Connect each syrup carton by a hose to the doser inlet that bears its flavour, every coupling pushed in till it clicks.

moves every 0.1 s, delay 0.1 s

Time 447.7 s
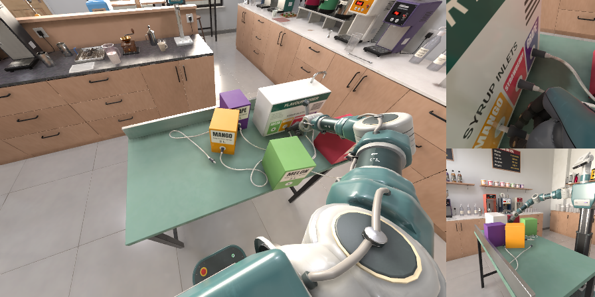C553 R597661410448576539584538538001t515536624i516559625m506545562r490543556l478542551e594569312

R498497498500501500500
R497495500500503500500t502526488i505473487
R495495503
R493496505t503525489i505474488
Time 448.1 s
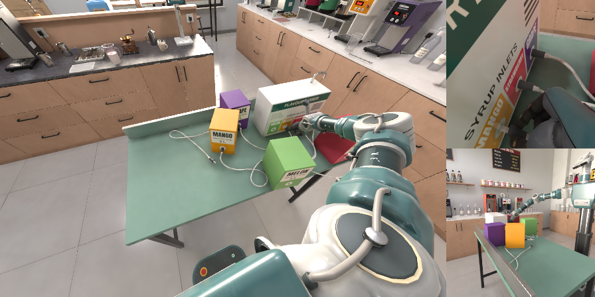C553 R597661410449576540585538537001t515536623i516559625m506545562r490543556l478542551e594569312

R492496507
R491496507
R491496506
Rt504524490i505475489
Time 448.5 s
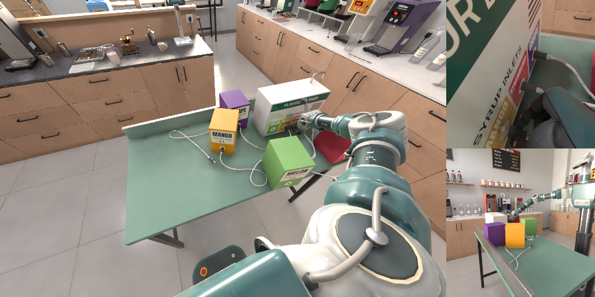C553 R596660413449576540585538536001t514536623i516559625m506545562r490543556l478542551e592570314

hold
hold
R495498498t502512496i502487495
R497499493t500500499i500499500
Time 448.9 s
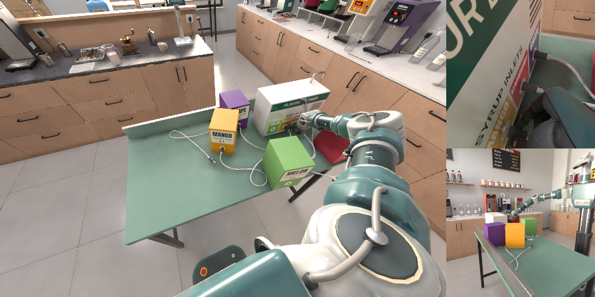C553 R596660413449576540585538535001t514536623i516559625m506545562r490543556l478542551e591570315

R499499491498498499500t500499500i500501500
R500498490495496498500
R500498488493494497500t499499500
R502498487493494497500t499498500i500500499
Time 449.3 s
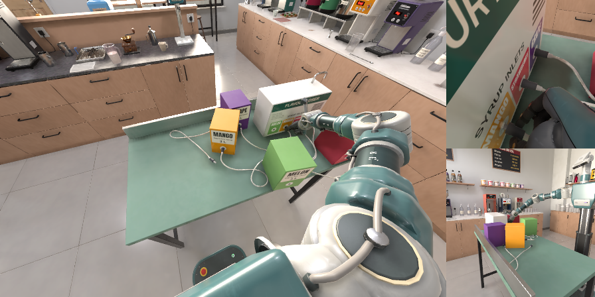C553 R596661410449579535585538537005t514534624i515562626m506545562r490543556l478542551e593569312

R501498490
hold
Rt500499500m500500502r500499502l500499501
Rm500499505r500498504l500498504
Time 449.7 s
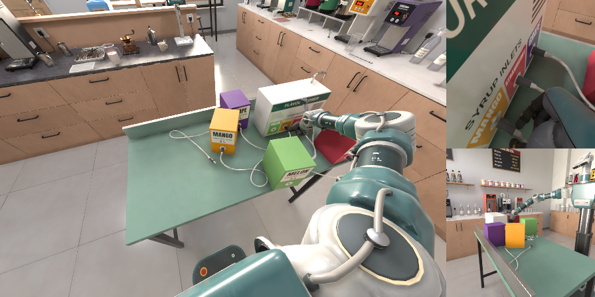C553 R597661407450581529584538539006t514532623i515562625m506545562r490543556l478542551e594568312

Rt501499501m500497506r500499503l500499503
Rm500500505r500498506l501499506
R500499498m500500503r500500504l501499504
Rm500500502r500500504l501499504
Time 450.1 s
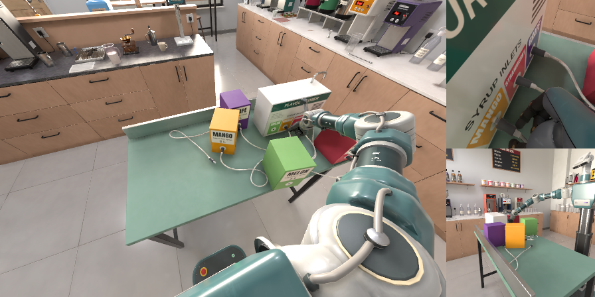C553 R597661407450581529584538539007t514531624i515563625m506543569r490541561l478540556e594568312

Rm500500502r500500502
Rm500500502r500500502l500500502
Ri500500501m500500502
Rm500500502r500500502
R498498497499498499500m500500502r500499501
R497497496498495499500m500500502
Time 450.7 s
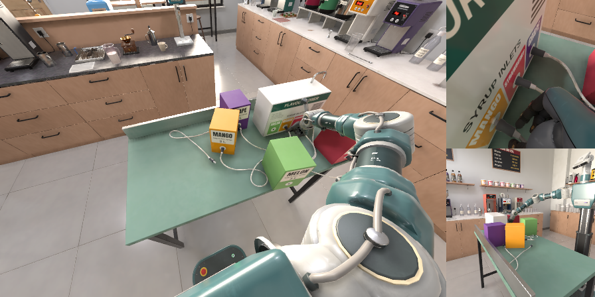C553 R597661407450581529584538539007t514531624i515563626m507543572r490541565l478539560e594568312

R497497496498495499500t501505500i501493500m500500502
hold
R499498497500499500500t500505500i500493500
Rt500505500i500499499
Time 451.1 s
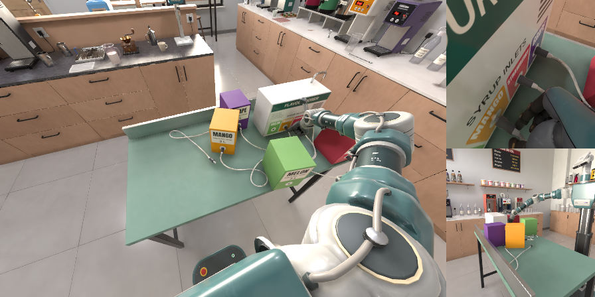C553 R597661407449583524582538542002t515534624i516560626m507543574r490540566l478539560e594568312

Rt500505500
Rt500505498i501491497
Rt501512495i503482495m500500497r500500498l501500498
Rt502514494i504479493r500500497
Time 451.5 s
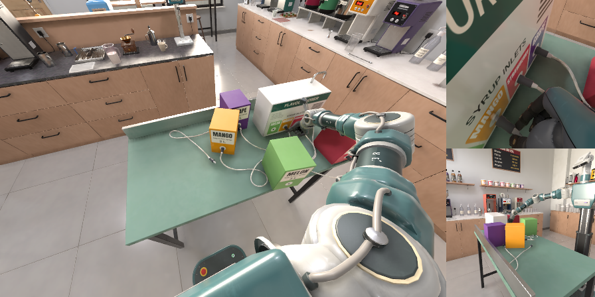C553 R597661407449583524582538542000t515538625i516559626m507543574r490540566l478539560e594569312

Rm500500497l501500497
Rt501518493i503479491m500500497r500500497l501500497
Rt501521491i502476489m500500497r500500497
Rt501524490i502473487m500500497l501500498
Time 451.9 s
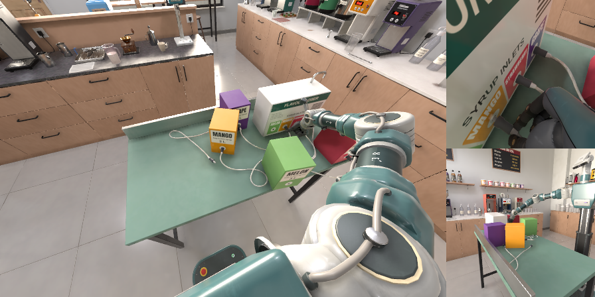C553 R597661406449583524582538542000t517537624i519556626m507543571r490540563l479539557e594569312

Rt501527488i503471485m500500497r500500497l500500498
R496497501t504535482i507463478m500500497l500500498
R495495505t504536481i507462477m500500497r500501497l500500498
R494493507t505536480i508462477m500500497l500501498
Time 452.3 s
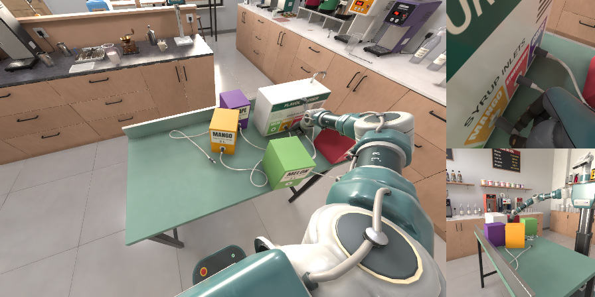C553 R597661407449583524582538542000t516538624i516555626m507543567r490540559l479539554e594569312

R494494506
Rm500501498r499501498
Rl500501499
hold
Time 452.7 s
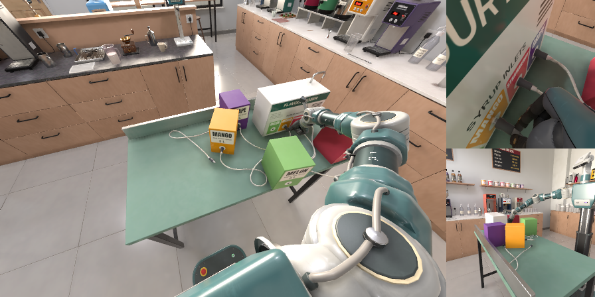C553 R597660408450583523582538542000t515538624i516556626m507544564r490541557l479540552e592569314

R492497506i508461476m500501499r500502499l500501499
R489496509
R488496510
R488496509
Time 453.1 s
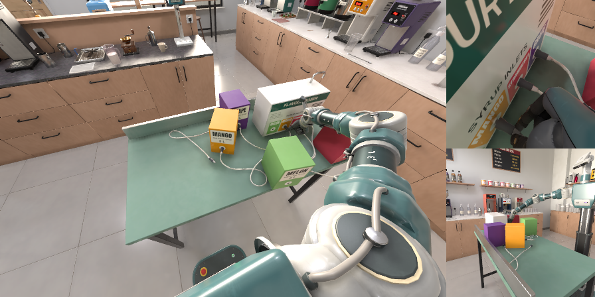C553 R597660409450584523583538541000t514539623i516556626m507545563r490543556l478541551e591569315

hold
hold
hold
hold
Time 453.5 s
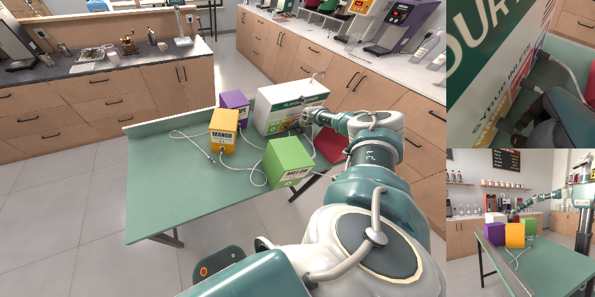C553 R596660409450584523583538541000t514539623i516556626m507545563r490543556l478541551e591570315

R496497499
R501498494
R502498493
hold
hold
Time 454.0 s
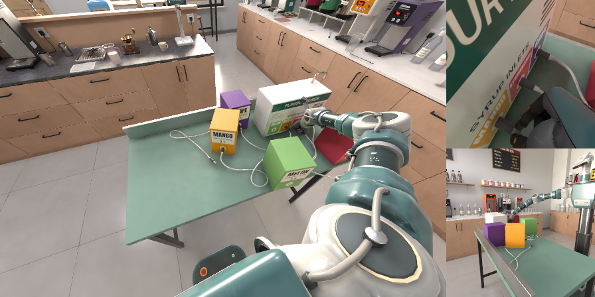C553 R598660407449583524582538542000t515539623i516556626m507545563r490543556l478541551e593569312

Ri508461477
R499498497t503525488i505471485m500500502r500499502l500500501
R499498497t500504498i501493496m500498506r500499504l501499503
Rt500489501i499509499m500497508r500497507l501498507
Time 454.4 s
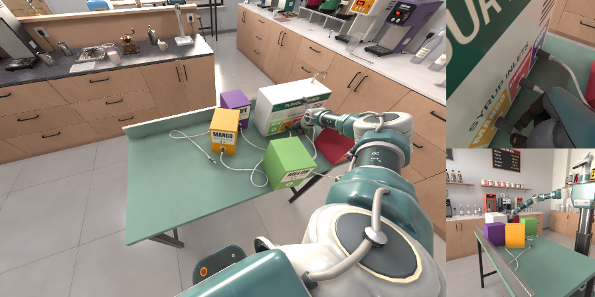C553 R598660407449583524582538542000t516539623i516556626m507545563r490543556l478541551e594569312

Rt499487501i498512499m499499508r500498508l500499504
Rt499486501i499512500l500499502
Rt499493500i499507500m500501503l500500502
Rt500498500i500501500m500500502
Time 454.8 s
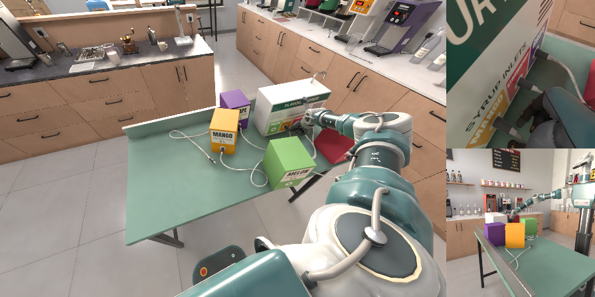C553 R598660407449583524582538542013t515527624i515567625m506543572r490540565l478540556e594569312

Rt500501500r500500501
R498499498l500500502
R498498498
hold
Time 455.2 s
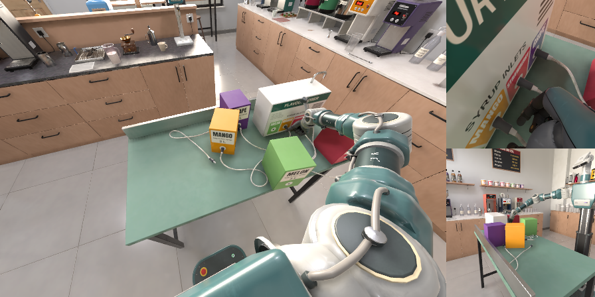C553 R598660407449583524582538542015t515526624i515568625m506543574r490540566l478539559e594569312

Rl501500500
hold
R500497497
R502493496
R501486494500502499500
R497479491500504498500
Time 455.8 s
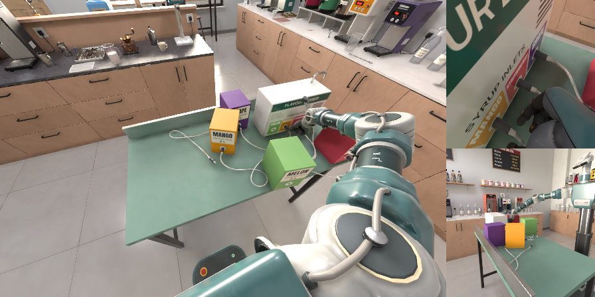C553 R598659407449583524582538542015t515526624i515568625m506543574r490540566l479539559e594569312

R487473487499507496500
R476470483497512495500e510476493
R465467482496516493500e506481494
R456464481495519492500e500487502
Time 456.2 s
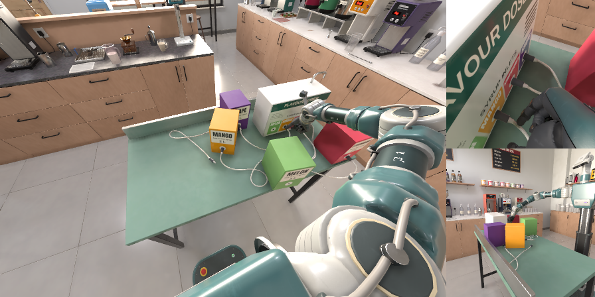C553 R592649402457586528589534530015t515526624i515568625m506543574r490540566l479539559e599561308

R450463480494521491500e492490510
R446463482493521492500e482489519
R443465485493518493500e474489526
R441471490493512495500e468489530
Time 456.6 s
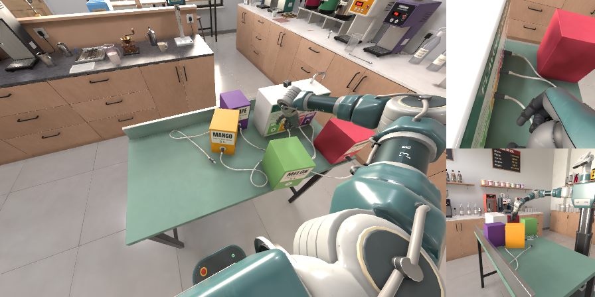C553 R573634395476592531597525500015t515526624i515568625m506543574r490540566l479539559e598556310

R438476495493507497500e464491530
R436480499494504499500e460492530
R435481501495502500500e457491528
R436481501496501500500
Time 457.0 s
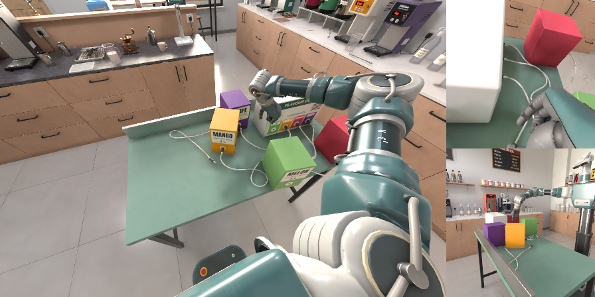C553 R548624394483595526597520489015t515526624i515568625m506543574r490540566l479539559e584551321

R436482502495500499500
R436483503493500496500
R436486504490499493500
R440491504488499491500
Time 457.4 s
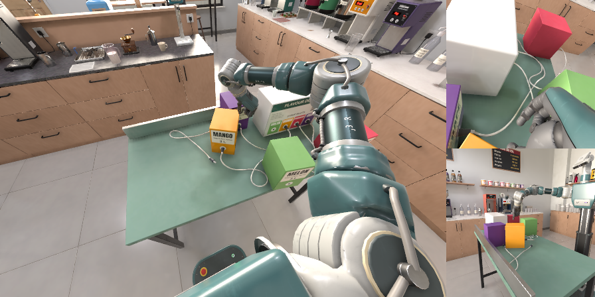C553 R522617395487598517598515487015t515526624i515568625m506543574r490540566l479539559e563547332

R447495503487499490500
R463500501490500492500
R479502499494500495500
R494502499
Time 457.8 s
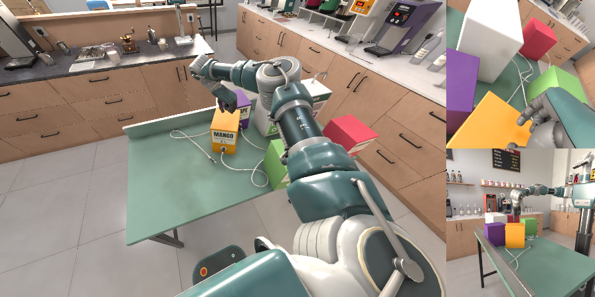C553 R504616396499600501599501486015t515526624i515568625m506543574r490540566l479539559e534550336

hold
hold
R499499498
hold
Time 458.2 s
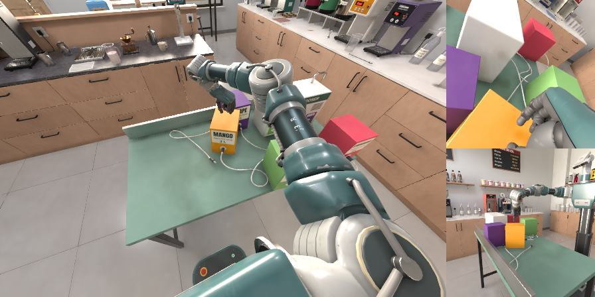C553 R503616396500600500599500486015t515526624i515568625m506543574r490540566l479539559e529552336

Rt500492502i499511501m500501507r500500501
Rt498471500i500528498m498513525r499503517l501497506
Rt499453493i501550488m497550541r496528543l498507531
Rt498450484i505549483m495572531r494568544l494543545
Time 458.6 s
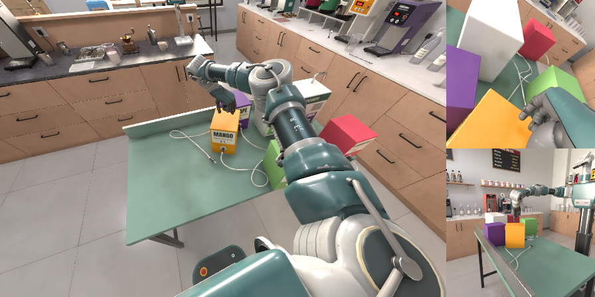C553 R503616396500600500599500486042t514510626i515586625m506548590r490540576l480538563e529552336

Rt500463482i506531486m500570510r496584522l487580523
Ri505516490r500566497l491578494
Rt502493493m502521493r503531489l497544483
Rt502498497r502511494l501514488
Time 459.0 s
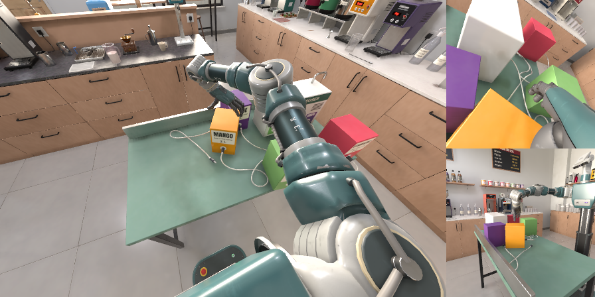C553 R503616396500600500599500486096t513465608i521628609m504624611r486625608l468616593e529552336

R500501498m500505498l501504496
R500508498500501499500m500501499l500504496
R500516497
R499521497500501500500
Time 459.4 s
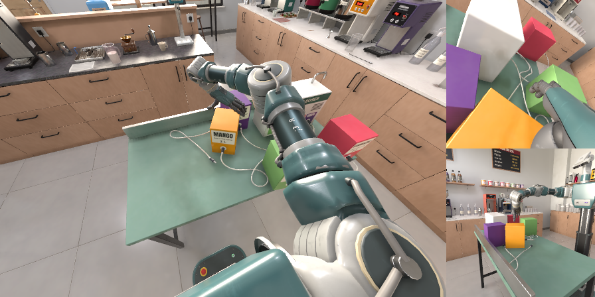C553 R503618396501600500599499485096t515464606i521630607m504630608r487631605l469624585e528553336

R500522498500501500500l500501499
R500519498
R500515498
R500511497
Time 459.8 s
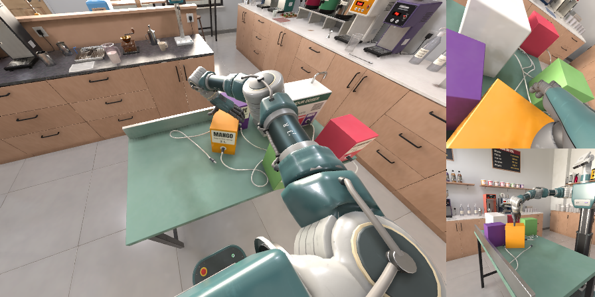C553 R503627396501600500599499484096t515464606i521630607m504630608r487631605l469625583e526558335

R500508497
hold
hold
Ri500499501m500499501r500498501l501499501
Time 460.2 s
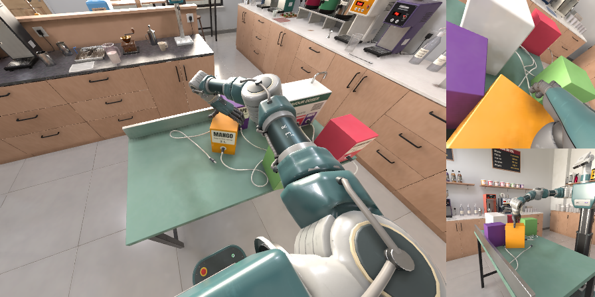C553 R503630396501600500599499484096t515464606i521630607m504630608r487631605l469625583e526560335

Rt500506506i500494506m500494506r500493506l502495506
Rt500512510i500488510m500488510r500487510l503490510
Rt500510509i500487510m500487510r500488510l502491510
R500500498t500499500i500485510m500487509r500487509l501490509
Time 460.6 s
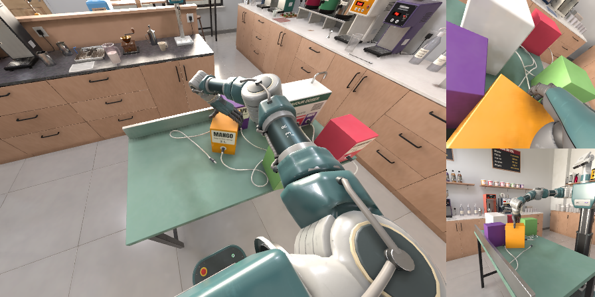C553 R503630396500600500599500485096t515468611i521622614m504622616r487622612l471618591e526560335

Rt500497497i500496502m500493505r500493505
Rt500505502i500495502m500500499r500497501
Rt500510505i500494502m500500498r500498501
Rt500514509i500493503m500499499l500497502
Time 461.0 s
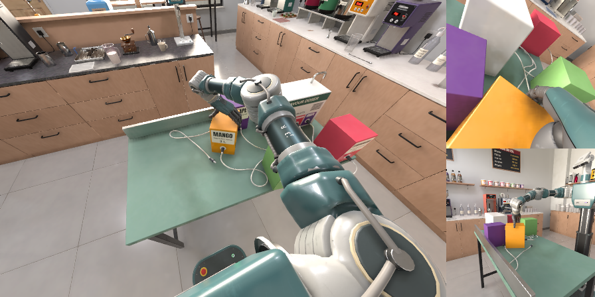C553 R503630396501600500599499484096t516467610i521618617m504617620r487616617l472611598e525560336

Rr501499500
Ri500493503r501497501
Rt499508503i500492504m500496501
R500500498i500489505m500494501
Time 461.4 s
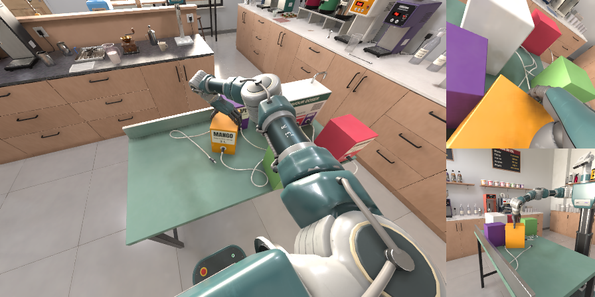C553 R503630396500600500599500485096t516475616i521620616m504618619r487619615l472608599e525560336

R500497498
R502495495t497506502i500486506m500493502r500494502
R504493492
R508492487500499500500t496507503i500485507m500492503
R511492481
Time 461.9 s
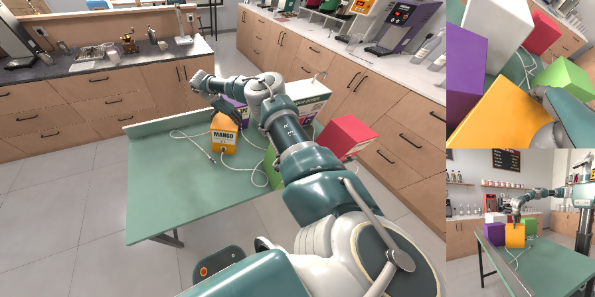C553 R504629395500600500599500485096t518476616i522620616m505618619r488618616l472608599e528559335

R514493477500499500500t490510504i498485506m499493502r500497501
R514494476500499500500t487512504
R514495476500498500500t493515505r500497501
R513496476499497499500
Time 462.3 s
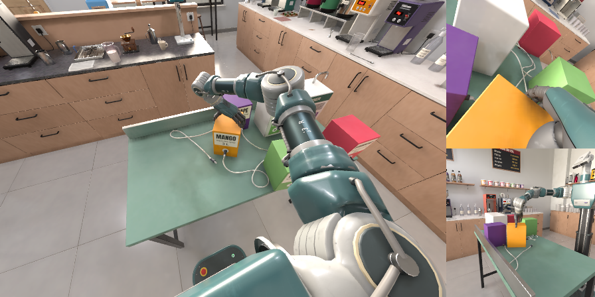C553 R507628388500600501599500488096t523474616i523617618m505616620r488616616l472608599e539555334

R512497476499497499500t494517506i498486505m499493501
R511497476500496499500
R511496476500496500500t490518507i498484506
R512496476500496500500t490520507m499492502
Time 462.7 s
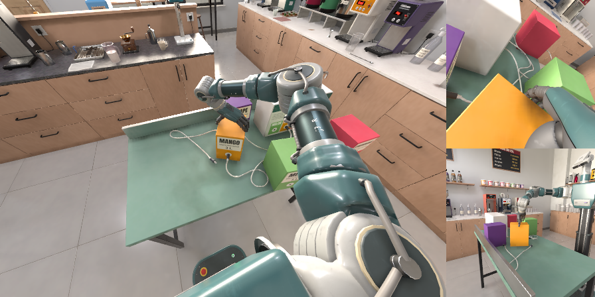C553 R511628381500600500600500493096t527475616i523617618m505616620r488616616l472608600e548553334

R512497476499496499500
R511497476499495499500t490523508i497484506r499497501e514496497
R511497476500495499500e513494497
R511497476500496500500t490525508i497482506m499492501
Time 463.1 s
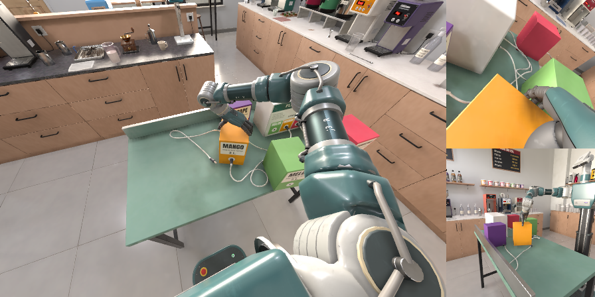C553 R514628374500600500600500499096t528474616i523616618m505615620r488614617l472608600e555551333

R511497476500496500500t490527508r500498501
R510497476500496500500
R509498476499495499500t490529509i497481506m499492502r500498501
R509498476499495500500
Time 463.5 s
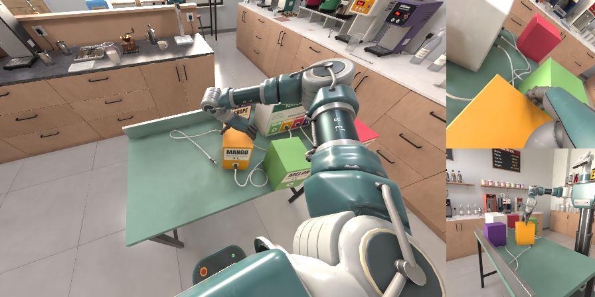C553 R517628367500600501600500506096t528475616i523616619m505614620r488614617l472608600e561550331

R509497475500496500500t491531509i498480506m500491502r500497501
R509497475500496500500
R509498475499496500500t492534509i497479506m499491501r500497501
R509499475499496500500
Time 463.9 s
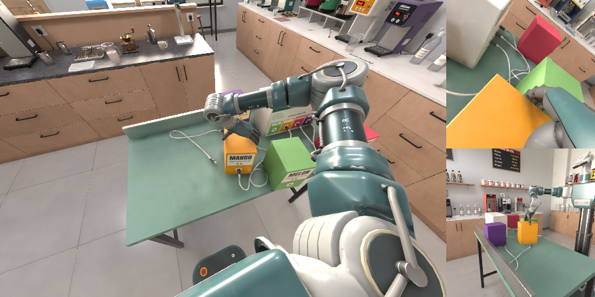C553 R519628359500600501599499513096t529474616i524615619m505614621r488613617l472608600e566549330

R509499475499496500500t489536510i497478506m499490501
R509500474499495500500t488537510
R509501474499495500500t489538510i497477506r500497501
R509501473499495500500
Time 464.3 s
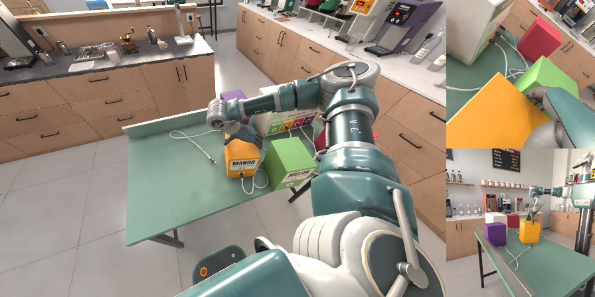C553 R521627352500600501598500519096t531474616i523615619m505613621r488612618l472608600e570549328

R509502474499495500500t489540510i497476506m499489502
R509503474498495500500t489542510r500497501
R506499478499496500500t492542510i498475507
R505497482t493544510
